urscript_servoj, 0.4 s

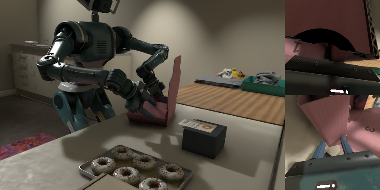R joints 53 54 -51 70 114 -63 -5, 584 -299 878, 35 70 -62, -18 70 69, 49. L joints 81 3 -104 86 42 -84 107, 528 -27 825, 62 15 -77, -25 97 -2, 9. Torso joints 346. Base. Camera 982 -1088 1157, -48 84 -24, 86 50 5
servoj([0.9274, 0.9465, -0.8913, 1.2213, 1.9947, -1.1001, -0.0803]) # right
rq_move(141) # right
servoj([1.4069, 0.0605, -1.8132, 1.5024, 0.7388, -1.4611, 1.8732]) # left
rq_move(234) # left
set_torso([0.346])
set_base([0.000, 0.000, 0.0000])

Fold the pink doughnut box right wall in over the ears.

servoj([0.9645, 0.9587, -0.9696, 1.3755, 1.8255, -1.0052, 0.0730]) # right
rq_move(148) # right
servoj([1.4002, 0.0345, -1.8353, 1.4798, 0.7069, -1.4654, 1.8797]) # left
rq_move(240) # left
set_base([0.000, 0.000, 0.0002])
